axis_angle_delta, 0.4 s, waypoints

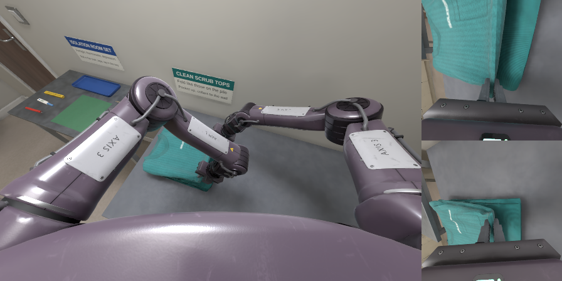R 554 -21 108, 14 44 -89, -28 -84 -46, 8. L 362 42 108, 14 44 -89, -28 -84 -46, 8. Base. Head 0 57. Camera 127 -1 783, 54 0 -84, 0 -100 0

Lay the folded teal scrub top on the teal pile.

right position: -0.6 -2.1 -2.6; rotation: -0.95 0.31 0.01 2.3; gripper: 0.6
left position: -0.7 -2.0 -2.6; rotation: -0.97 0.17 -0.14 2.5; gripper: 0.4
base: 0.0 0.0 0.0
